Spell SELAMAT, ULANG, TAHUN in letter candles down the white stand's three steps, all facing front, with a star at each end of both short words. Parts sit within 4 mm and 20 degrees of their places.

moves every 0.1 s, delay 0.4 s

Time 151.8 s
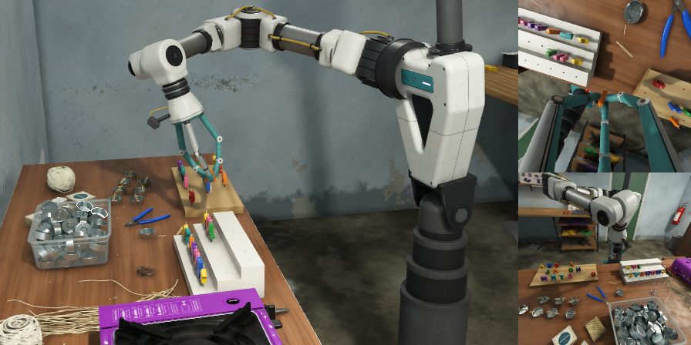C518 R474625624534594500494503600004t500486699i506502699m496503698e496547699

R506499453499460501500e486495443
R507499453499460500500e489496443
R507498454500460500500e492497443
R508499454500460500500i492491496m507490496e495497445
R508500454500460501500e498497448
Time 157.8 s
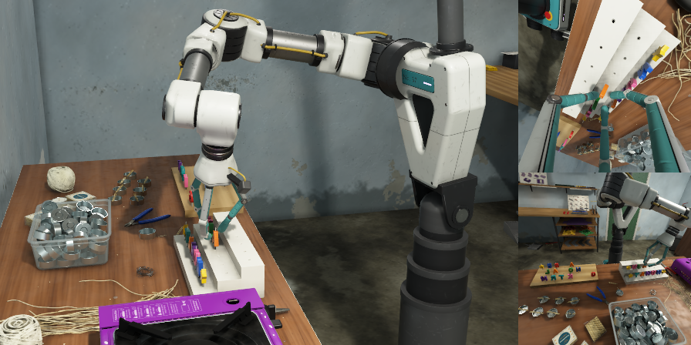C518 R477636573490593535403499475028t500480700i517510699m482510699e482543634

R493493544500528500500
R493496545500534499500
R493497546500538499500
R493498546500539499500
R493499547500540500500
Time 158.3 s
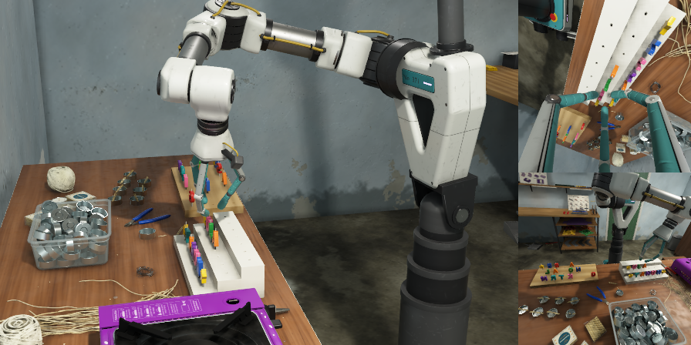C518 R476627584495593536401499487029t500479700i518510699m482510699e482540645

R494499547500540500500e509506550
R495499547500540500500
R495499547500539500500
R496500548500539500500
R496499548500539500500
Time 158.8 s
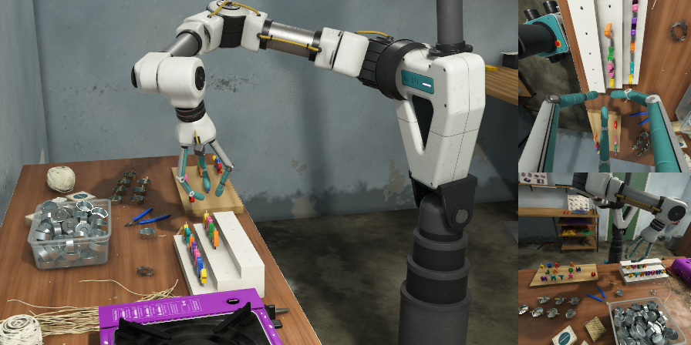C518 R473627606516593532411500545029t500479700i518510699m482510699e484542670

R497499548500540500500
R498499548500540500500
R498499547500540500500e532510552
R499499547500539500500
R499498547500539501500
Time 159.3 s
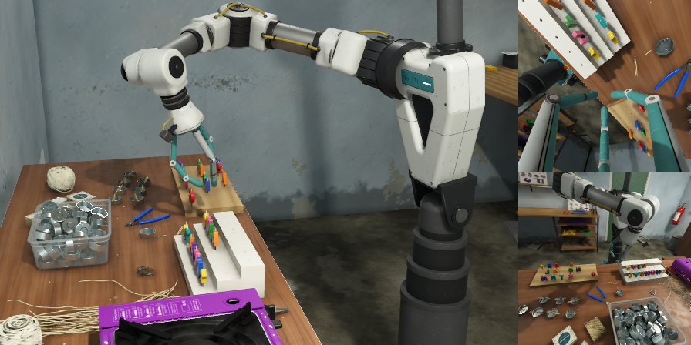C518 R472627623530593519446501584029t500479700i518510699m482510699e490545688

R500499546500539501500
R500499546500540501500
R500499546500540500500
R500498545500540500500
R500498545500539500500
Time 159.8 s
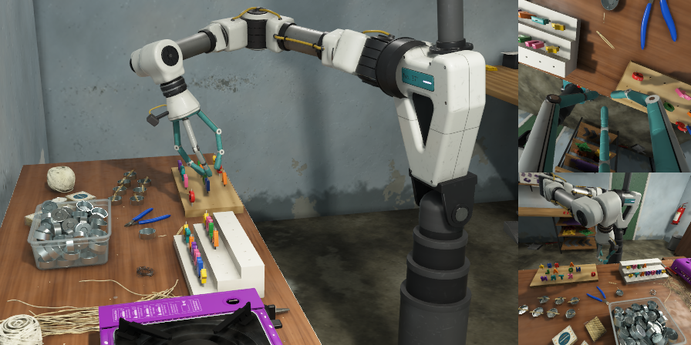C518 R471627642535594498502502600029t500479700i518510699m482510699e504550711

R501499544500539501500
R502503543500539501500
R502508540501539501500e545524522
R502518534501538500500e541524517
R502525526500535500500e536523514
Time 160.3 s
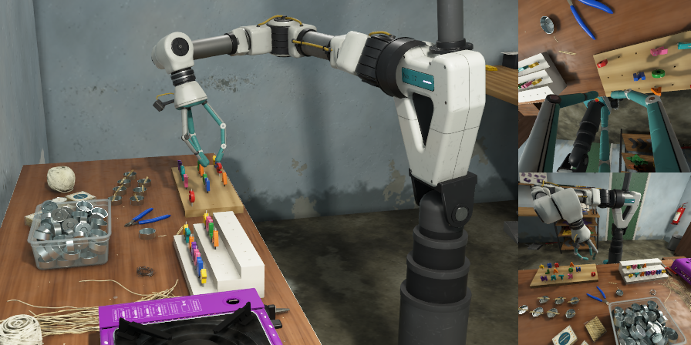C518 R470627662526594477562502579029t500479700i518510699m482510699e527559731

R502527515500528500500e529517510
R503524506500520500500
R502517501501511500500
R502510499
R502504499
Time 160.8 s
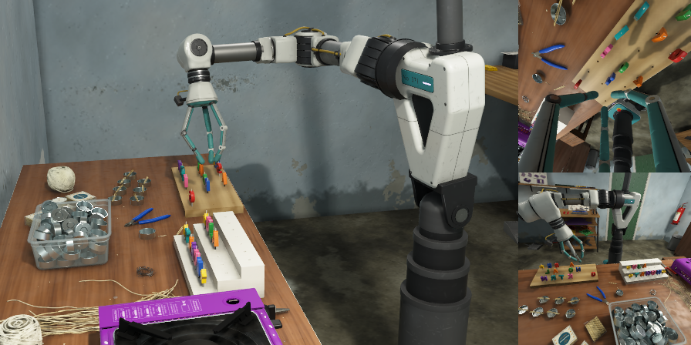C518 R469632676511594467592502539029t500479700i518510699m482510699e542567738

R502501499
R501500499500500501500
hold
hold
hold
